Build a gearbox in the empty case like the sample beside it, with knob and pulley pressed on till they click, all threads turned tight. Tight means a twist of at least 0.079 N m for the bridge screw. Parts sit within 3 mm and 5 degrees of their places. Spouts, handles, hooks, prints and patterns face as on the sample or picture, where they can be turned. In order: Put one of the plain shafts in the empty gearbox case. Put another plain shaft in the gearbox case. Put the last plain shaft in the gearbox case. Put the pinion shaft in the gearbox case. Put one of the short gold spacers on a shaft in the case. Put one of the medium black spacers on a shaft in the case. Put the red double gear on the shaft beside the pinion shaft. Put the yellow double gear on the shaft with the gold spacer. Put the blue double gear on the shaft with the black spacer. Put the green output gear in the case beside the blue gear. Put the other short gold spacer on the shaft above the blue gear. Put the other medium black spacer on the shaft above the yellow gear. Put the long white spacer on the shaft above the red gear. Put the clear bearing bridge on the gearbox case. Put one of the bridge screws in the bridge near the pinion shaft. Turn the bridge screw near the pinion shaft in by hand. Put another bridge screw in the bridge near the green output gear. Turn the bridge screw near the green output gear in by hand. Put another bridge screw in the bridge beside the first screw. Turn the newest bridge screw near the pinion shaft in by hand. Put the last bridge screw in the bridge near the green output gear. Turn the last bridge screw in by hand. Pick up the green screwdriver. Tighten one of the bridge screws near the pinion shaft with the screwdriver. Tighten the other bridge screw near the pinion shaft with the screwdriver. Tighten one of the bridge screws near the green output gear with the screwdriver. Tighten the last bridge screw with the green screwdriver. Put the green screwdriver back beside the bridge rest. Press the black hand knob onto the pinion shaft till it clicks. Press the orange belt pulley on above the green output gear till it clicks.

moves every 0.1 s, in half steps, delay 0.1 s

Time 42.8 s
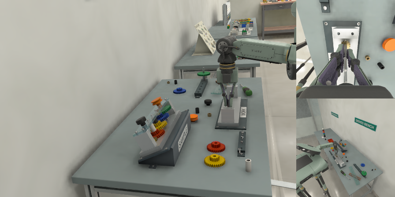C519 R572623559500600500405500530008e648576512

hold
R500500500500500500513
hold
hold
hold
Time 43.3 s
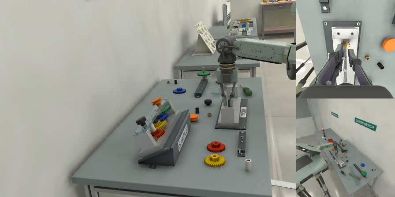C519 R572622559500600500405500531017e648576512

hold
hold
hold
hold
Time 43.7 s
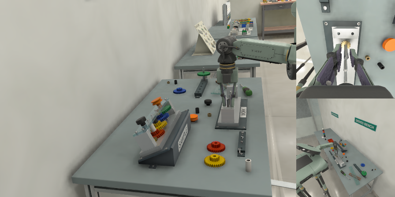C519 R572623559500600500405500531021e648576512

hold
R500484500500500500509
R500464502
R495446507
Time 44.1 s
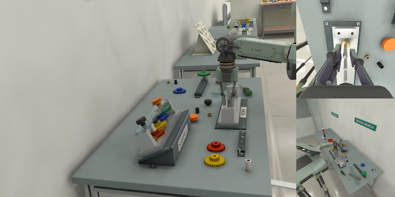C519 R572620559500600500405500530023e648576512

R487442516
R469460540
R451486563
R446518570
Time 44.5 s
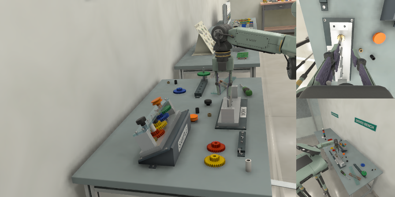C519 R568610565500600500405500531030e643570516

R449540565
R462558551
R474570534
R482574521
